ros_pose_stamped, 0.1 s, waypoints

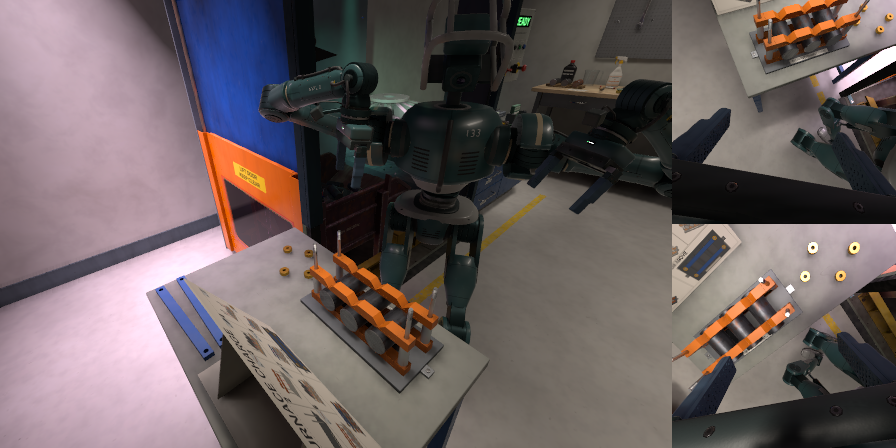R 344 -221 1088, 8 -10 -99, -82 -57 -1, 110. L 331 219 1088, 23 -47 -85, -90 -44 0, 110. Base. Camera 1010 -28 1369, -81 -27 -52, -31 95 -2
right_pose: {position: {x: 0.3441, y: -0.2214, z: 1.0884}, orientation: {x: 0.885, y: -0.462, z: 0.058, w: 0.027}}
right_gripper: {position: 0.1100}
left_pose: {position: {x: 0.3313, y: 0.2192, z: 1.0882}, orientation: {x: 0.816, y: -0.510, z: 0.231, w: 0.143}}
left_gripper: {position: 0.1100}
base: {forward: 0.0000, left: 0.0000, turn_left: 0.000}

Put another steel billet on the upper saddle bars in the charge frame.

right_pose: {position: {x: 0.3432, y: -0.2219, z: 1.0885}, orientation: {x: 0.888, y: -0.456, z: 0.056, w: 0.030}}
left_pose: {position: {x: 0.3317, y: 0.2190, z: 1.0884}, orientation: {x: 0.813, y: -0.515, z: 0.230, w: 0.145}}
base: {forward: -0.0456, left: 0.0587, turn_left: -0.029}
